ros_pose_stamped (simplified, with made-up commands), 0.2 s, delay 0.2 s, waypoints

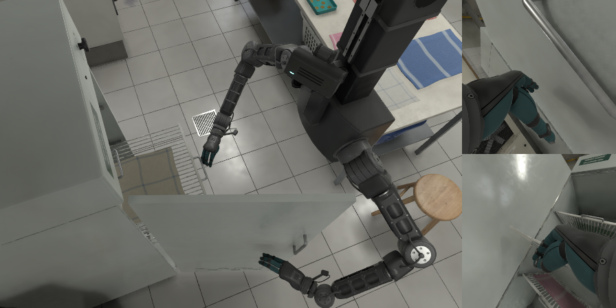R 453 -155 836, 44 56 -70, 53 47 71, 0, tips 15 41 124, 22 51 125, 4 49 125, -12 49 121. L 393 389 953, 43 -53 -73, -41 60 -68, 96, tips 15 12 123, 21 -106 124, 4 -106 125, -13 -107 122. Camera 660 493 2356, -19 -39 -90, -92 38 3
right_pose: {position: {x: 0.4527, y: -0.1553, z: 0.8359}, orientation: {x: 0.354, y: 0.851, z: 0.373, w: 0.105}}
right_gripper: {position: 0.0000}
right_thumb: {thumb_x: 0.0146, thumb_y: 0.0410, thumb_z: 0.1235}
right_index: {index_x: 0.0215, index_y: 0.0509, index_z: 0.1253}
right_middle: {middle_x: 0.0038, middle_y: 0.0493, middle_z: 0.1249}
right_ring: {ring_x: -0.0122, ring_y: 0.0492, ring_z: 0.1211}
left_pose: {position: {x: 0.3927, y: 0.3894, z: 0.9530}, orientation: {x: -0.285, y: 0.885, z: -0.342, w: 0.135}}
left_gripper: {position: 0.0960}
left_thumb: {thumb_x: 0.0150, thumb_y: 0.0120, thumb_z: 0.1231}
left_index: {index_x: 0.0211, index_y: -0.1057, index_z: 0.1242}
left_middle: {middle_x: 0.0040, middle_y: -0.1062, middle_z: 0.1253}
left_ring: {ring_x: -0.0125, ring_y: -0.1069, ring_z: 0.1215}

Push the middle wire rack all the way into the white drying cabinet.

right_pose: {position: {x: 0.5734, y: -0.1508, z: 0.8359}, orientation: {x: 0.405, y: 0.813, z: 0.389, w: 0.156}}
right_thumb: {thumb_x: 0.0155, thumb_y: 0.0433, thumb_z: 0.1228}
right_index: {index_x: 0.0212, index_y: 0.0487, index_z: 0.1245}
right_middle: {middle_x: 0.0043, middle_y: 0.0479, middle_z: 0.1241}
right_ring: {ring_x: -0.0124, ring_y: 0.0520, ring_z: 0.1212}
left_pose: {position: {x: 0.3933, y: 0.3900, z: 0.9540}, orientation: {x: -0.284, y: 0.885, z: -0.343, w: 0.135}}
